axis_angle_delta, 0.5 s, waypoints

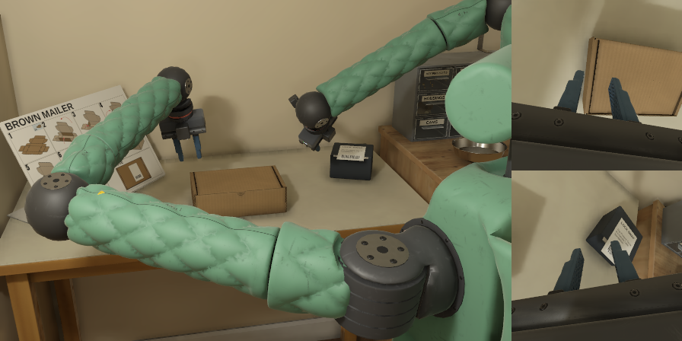R 785 -77 149, 60 -47 -64, 15 -72 67, 39. L 851 280 149, 19 -20 -96, -34 -93 12, 36. Camera -534 713 698, 84 -38 -38, -42 -91 -2

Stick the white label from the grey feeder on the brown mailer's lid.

right position: -4.7 -4.1 -2.2; rotation: -0.93 -0.24 0.27 34.1; gripper: 3.6
left position: 0.5 1.1 0.2; rotation: -0.19 -0.11 0.98 5.2
